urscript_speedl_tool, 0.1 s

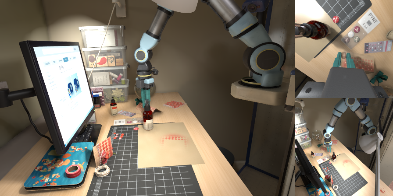R -19 315 831, 1 100 0, -71 1 71, 15. Camera 387, -1 31 95, 100 5 0

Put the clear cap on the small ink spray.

speedl(in_tool([0.075, 0.191, -0.113, 0.00, 0.00, 0.00]), a=5)
rq_move(255)
